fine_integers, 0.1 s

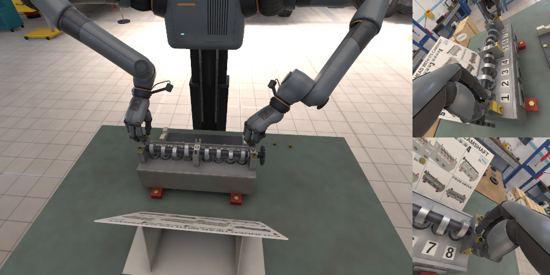R 391 -194 195, 1 0 -100, 97 -26 1, 19, tips 17 29 124, 25 65 124, 6 64 124, -13 40 66. L 389 194 200, 0 0 -100, -53 85 0, 4, tips 16 -35 123, 24 -57 124, 6 -56 124, -13 -42 57. Base. Camera 912 87 704, -72 -8 -69, -9 100 -2
39115,-19438,19549,24907,19097,88,1873,1707,2905,12373,2513,6471,12442,560,6383,12417,-1312,4035,6644,38899,19400,20036,8607,-30176,14,420,1641,-3545,12286,2435,-5651,12425,560,-5580,12444,-1348,-4216,5704,0,0,0

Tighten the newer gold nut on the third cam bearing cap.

39065,-19558,19567,22943,21428,171,1905,1717,2875,12376,2500,6500,12461,560,6389,12414,-1318,4033,6654,38888,19379,20064,8610,-30184,4,0,1707,-4462,11994,2428,-5134,12250,560,-5096,12234,-1327,-4140,5756,-5,0,-2
